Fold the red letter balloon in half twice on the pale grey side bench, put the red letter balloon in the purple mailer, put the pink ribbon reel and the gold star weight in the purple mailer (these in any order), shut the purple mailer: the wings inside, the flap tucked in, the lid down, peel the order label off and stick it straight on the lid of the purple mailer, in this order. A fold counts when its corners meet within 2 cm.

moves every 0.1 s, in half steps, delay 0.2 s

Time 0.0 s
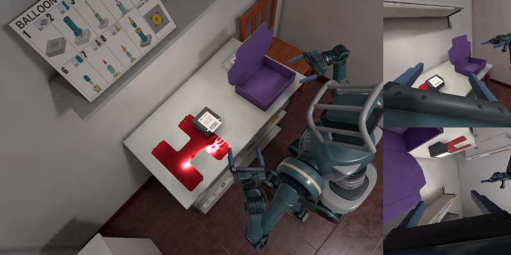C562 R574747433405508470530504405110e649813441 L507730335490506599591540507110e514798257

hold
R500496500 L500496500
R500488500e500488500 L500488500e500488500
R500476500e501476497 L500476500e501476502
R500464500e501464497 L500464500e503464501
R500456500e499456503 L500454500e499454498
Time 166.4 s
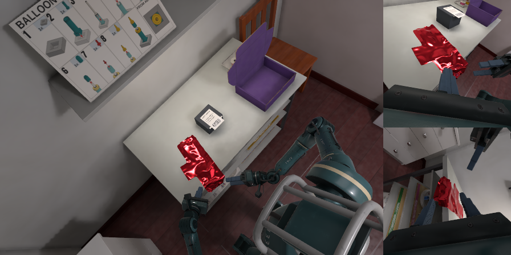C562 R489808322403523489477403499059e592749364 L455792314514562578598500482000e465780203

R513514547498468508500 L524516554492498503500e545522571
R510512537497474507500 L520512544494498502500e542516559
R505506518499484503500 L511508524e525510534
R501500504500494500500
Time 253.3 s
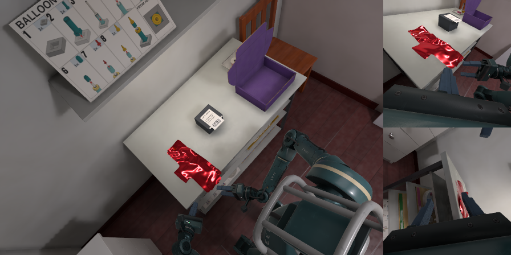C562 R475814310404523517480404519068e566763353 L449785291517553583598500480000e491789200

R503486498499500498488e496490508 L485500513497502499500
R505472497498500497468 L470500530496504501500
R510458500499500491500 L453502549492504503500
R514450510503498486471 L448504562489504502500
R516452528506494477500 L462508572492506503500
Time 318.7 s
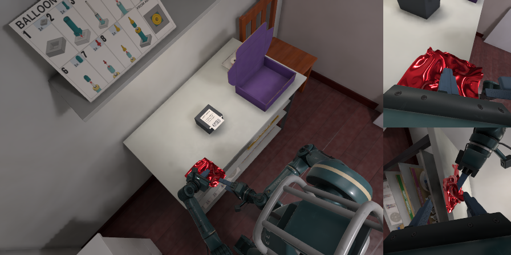C562 R480807317420538547472408527075e581777339 L461810335540567563585500447000e477782237

hold
L499492498
L498480497
L494470494
L489470491500498500500
L475468481500494500500
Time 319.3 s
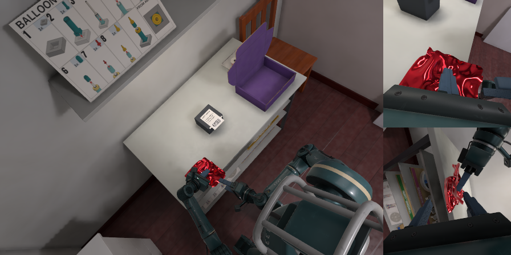C562 R480807317420538547472408527075e581777339 L460807335540567562584500446000e477781237

L465466470500490500500
L459466465500488500500
L460468466500488500500
L469474472500490500500e484500477
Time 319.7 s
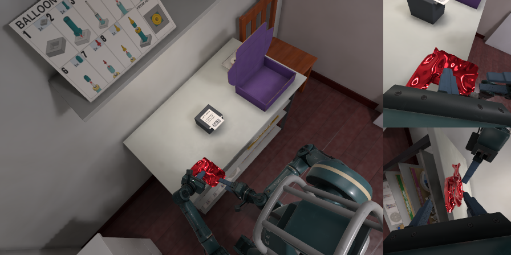C562 R480807317420538547472408527075e581777339 L454800329535567565588500452000e474782233

L477480480500492500500
L488490489
hold
hold
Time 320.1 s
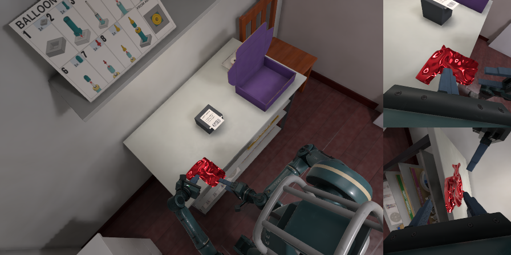C562 R480807317420538547472408527075e581777339 L449795325532567567590500457000e472782229

hold
hold
hold
L501500502
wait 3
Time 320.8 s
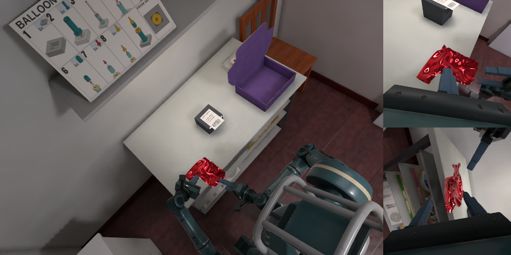C562 R480807317420538547472408527075e581777339 L449795325532567567590500457000e472782229

R492506517506500506496
R485510534510500510494
R481508540510500510500
R477504535507500507497
R476504528506500506500
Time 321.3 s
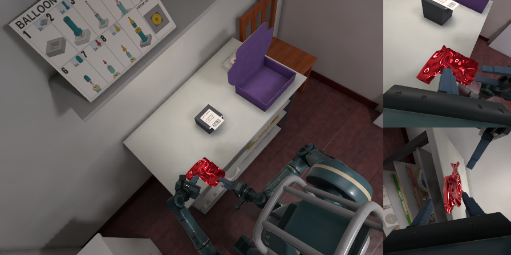C562 R478809322419533548476406523069e581776340 L449795325532567567590500457000e472782229

R475502524505498504500
R484500516
R494500506501500502500
Re495498503
